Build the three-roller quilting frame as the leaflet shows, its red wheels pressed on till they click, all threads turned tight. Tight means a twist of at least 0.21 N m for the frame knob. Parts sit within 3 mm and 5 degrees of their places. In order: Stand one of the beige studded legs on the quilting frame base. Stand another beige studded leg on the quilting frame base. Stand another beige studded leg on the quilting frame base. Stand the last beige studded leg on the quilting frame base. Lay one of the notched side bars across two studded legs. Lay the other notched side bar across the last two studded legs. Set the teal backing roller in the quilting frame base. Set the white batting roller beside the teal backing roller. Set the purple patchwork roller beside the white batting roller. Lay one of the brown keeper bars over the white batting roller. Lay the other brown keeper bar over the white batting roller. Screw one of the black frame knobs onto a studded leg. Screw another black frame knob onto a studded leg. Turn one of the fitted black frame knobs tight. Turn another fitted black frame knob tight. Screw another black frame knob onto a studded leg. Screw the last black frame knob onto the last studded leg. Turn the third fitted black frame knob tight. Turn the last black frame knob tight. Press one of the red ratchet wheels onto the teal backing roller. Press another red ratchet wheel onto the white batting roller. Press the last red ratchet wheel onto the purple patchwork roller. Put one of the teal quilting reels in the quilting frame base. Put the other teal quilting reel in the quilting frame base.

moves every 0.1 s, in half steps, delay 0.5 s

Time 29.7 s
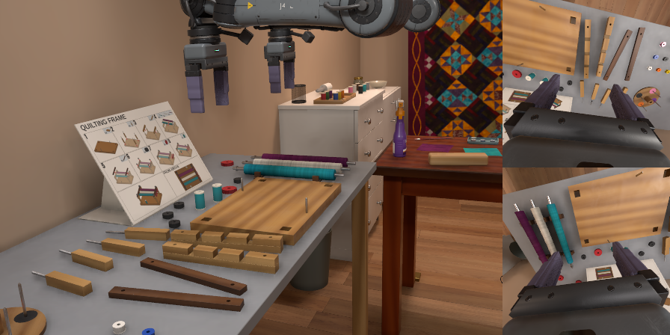C515 R520542598500600500457500410094e603494565 L475538508500600500457500410094e549494456

hold
L499502497
L496510485498498504500
L494522463498494508500
L489532441498490513500
L486540420496486516500
L485546401496484522500
L488546385496484525500
L493538376497488528500e545488395
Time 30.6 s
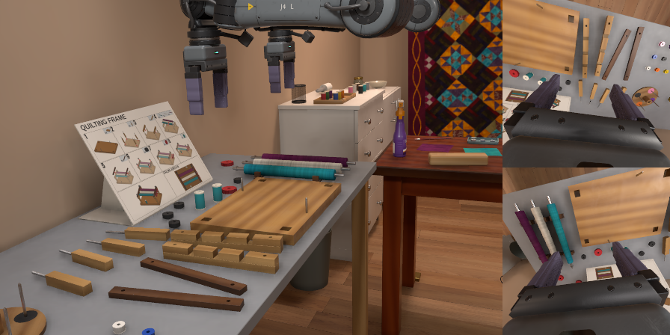C515 R519541599500600500457500410094e603494566 L475540505498600499458499409094e550494455

L497528376501492530500e544476381
L502518378506496528500e544464379
L511508392510500525500e543452383
L521496408512506521500e539442385
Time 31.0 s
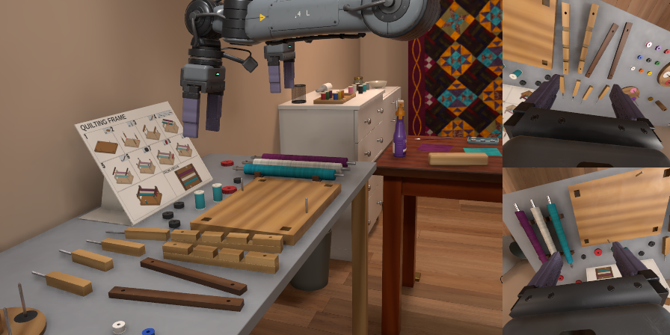C515 R519541598500600500457500410094e603494565 L471549486484599496469491405094e555495442

L529488427515510514500e532432391
L539484448521514508500e521426399
L548480466521516502500e513422411
L556480481521518495500e504424424
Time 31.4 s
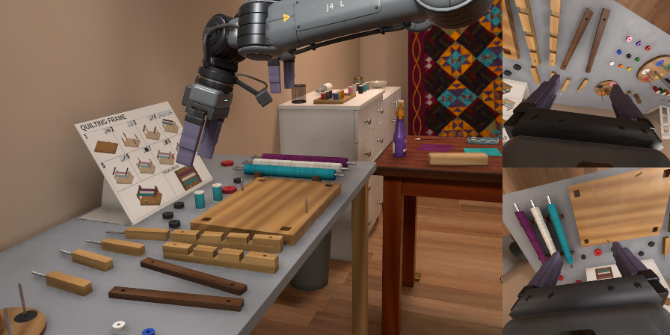C515 R520542598500600500457500410094e603494565 L470555459464593497477488403094e564490417

L559480494521516490500e496428436
L560482501520514487500e493436447
L556484503516514486500e491446460
L545488504513512487500e489458472
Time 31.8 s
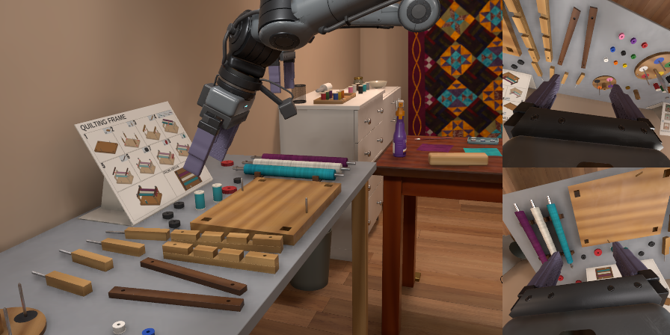C515 R519542598500600500457500410094e603494565 L477552444456589513469498405094e571475392

L533492505510508489500e489470481
L519496503505504494500e494484490
L507498499
hold
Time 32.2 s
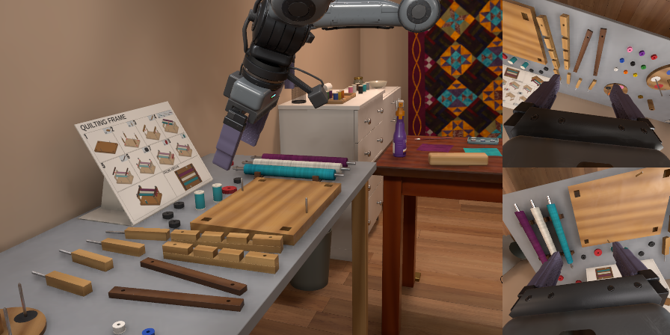C515 R520542598500600500457500410094e603494565 L492547442467589532458517411094e570456375

L500500500
hold
R503500504
R515504514
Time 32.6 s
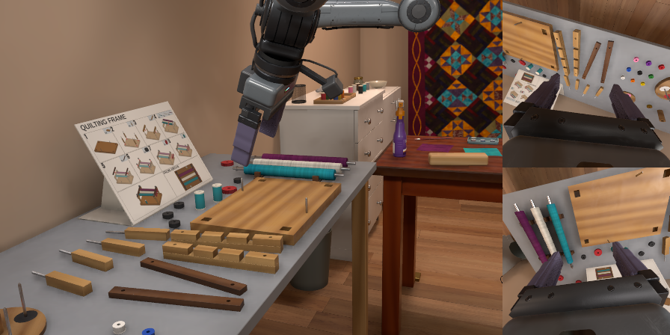C515 R520542598500600500457500410094e603494565 L497546443473589537456523413094e569452373

R530508529
R545512545
R555514556
R561516562
R565518563
R565516563
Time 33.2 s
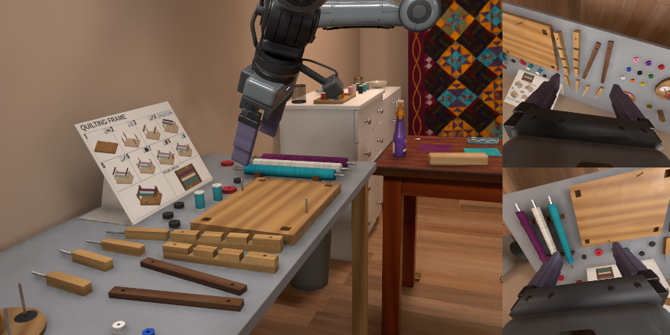C515 R521542600500600500457500410094e604494565 L497546443473589537456523413094e569452373

R565516563
R563516562
R562516560
R554514554
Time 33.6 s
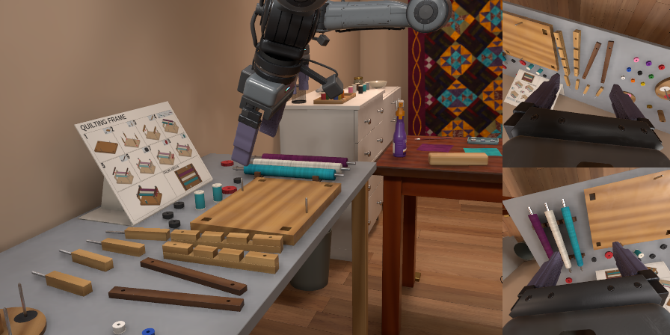C515 R533545611500600500457500410094e610495564 L497546443473589538456523413094e569452373

R543512544
R530508530
R521506521
R510502512500500500500
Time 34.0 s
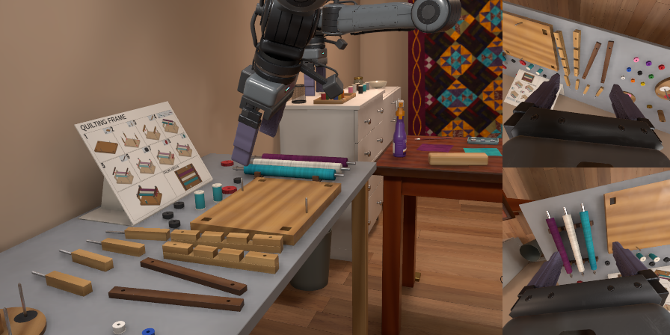C515 R548549625500600500457500410094e613495562 L497546443473589538456523413094e569452373

R503500504
hold
hold
B502500500
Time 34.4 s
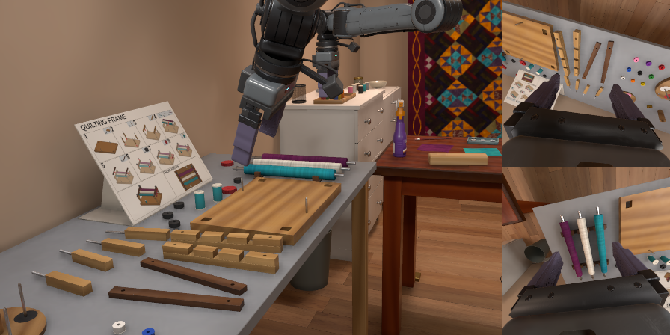C515 R558551634500600500457500410094e613495562 L497546443473589538456523413094e569452373

B508499500
B516498500
B524496500
B532495500
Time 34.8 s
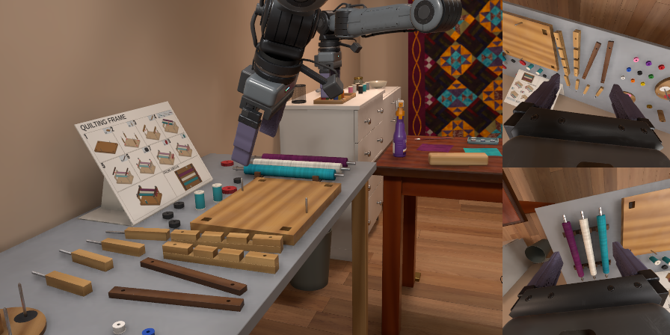C515 R559552636500600500457500410094e612495563 L497546443473589537456523413094e569452373

B540494500
B546493500
B552493501
B557492501
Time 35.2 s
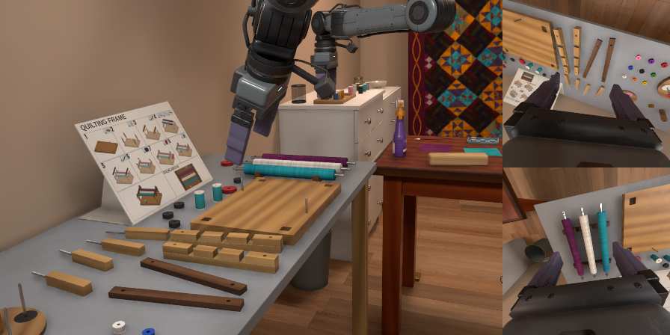C515 R555552639500600500457500410094e609495565 L493546445473589537456523413094e566452375

B561491500
B564491500
B566491500
B568490500
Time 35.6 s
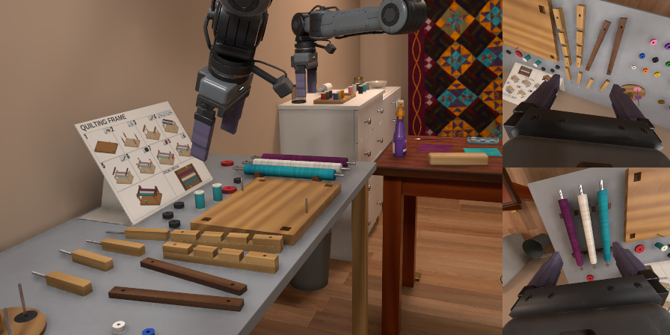C515 R540552649500600500457500410094e595495574 L478546456473589538456523413094e552452384

B568490500
B567490501
B565490501
B562491500
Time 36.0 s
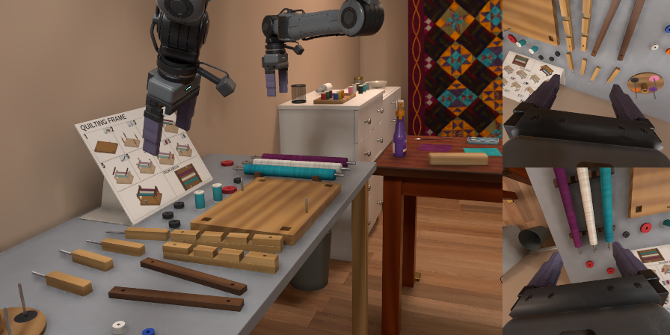C515 R516552664500600500457500410094e572495589 L454546471473589537456523413094e529452399

B559492500
B554492500
B548493500
B542494500
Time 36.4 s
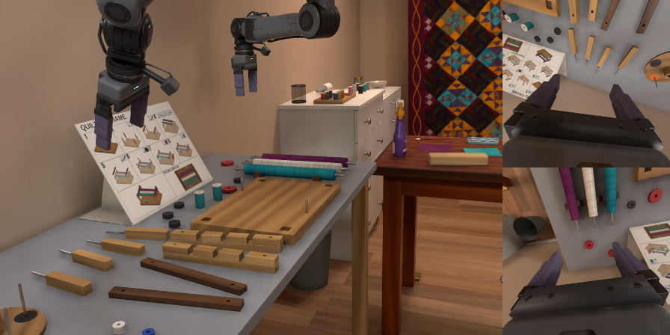C515 R490552681500600500457500410094e547495606 L429546488473589537456523413094e504452416

B535495500
B527496500
B519497500
B512498500
